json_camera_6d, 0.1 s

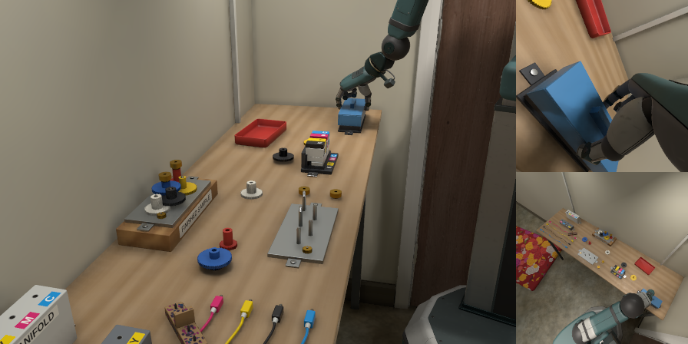R 293 -203 1558, 14 68 72, -96 -8 25, 43, tips 16 8 125, 16 86 126, 6 45 63. Base. Camera 499, -3 -92 -40
{"arm": {"position": [0.293, -0.203, 1.558], "rotation": [-0.225, 0.731, -0.644, -0.965, -0.076, 0.252], "gripper": 0.043, "thumb": [0.016, 0.008, 0.125], "index": [0.016, 0.086, 0.126], "middle": [0.006, 0.045, 0.063]}, "base": [0.000, 0.000, 0.000]}

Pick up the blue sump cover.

{"arm": {"position": [0.293, -0.197, 1.559], "rotation": [-0.216, 0.737, -0.640, -0.967, -0.071, 0.245], "gripper": 0.027, "thumb": [0.016, 0.019, 0.124], "index": [0.015, 0.074, 0.125], "middle": [0.006, 0.045, 0.063]}, "base": [0.000, 0.000, 0.000]}
